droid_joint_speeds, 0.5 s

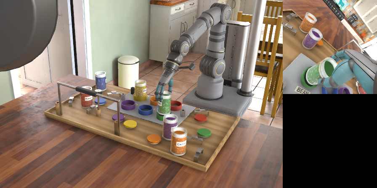R joints 23 -8 10 124 6 27 -6, 450 -67 115, 0 0 -100, 98 -18 0, 49, tips 13 10 105, 20 72 105, 5 71 105. Torso joints 534. Base. Camera 1581 474 705, -78 -46 -42, -51 86 2

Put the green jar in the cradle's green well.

[0.00, 0.05, 0.00, 0.05, 0.00, -0.10, 0.00, 0.58, 0.000, 0.000, 0.000, 0.000, 0.000, 0.000, 0.000, 0.000, 0.000, 0.000, 0.000, 0.000, 0.000]
